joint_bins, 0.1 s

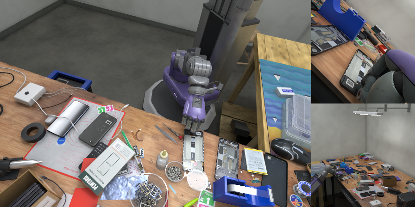R joints -59 124 23 -1 -70 1, 343 504 15, 15 24 -96, 52 81 28, 0, tips 22 45 80, 18 50 120, 6 36 87, -8 31 78, -20 32 71. Torso joints 147. Camera 661 742 601, -32 -54 -78, -90 42 8

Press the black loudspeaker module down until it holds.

128 128 128 128 128 128 0 128 128 128 128 128 128 128 128 128 128 128 128 128 128 128 128
